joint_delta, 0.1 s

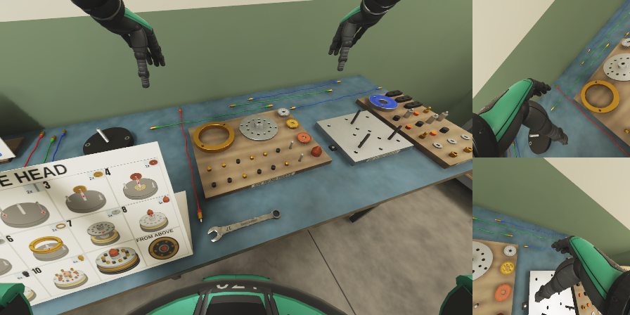R joints 112 43 -102 67 81 -66 36, 664 -305 297, 1 0 -100, 99 -17 1, 96, tips 15 -12 123, 21 106 124, 4 106 125, -13 107 122, -28 104 102. L joints 105 54 -84 102 73 -80 48, 547 201 313, 0 0 -100, -100 0 0, 96, tips 15 12 123, 21 -106 124, 4 -106 125, -13 -107 122, -28 -104 102. Torso joints 332. Base. Head 0 47. Camera 102 -6 505, 65 0 -76, 0 -100 0

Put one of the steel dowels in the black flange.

R504498500509496496509500t500500500i500500500r500500500l500500500 L500511501504503501494500 B507458466
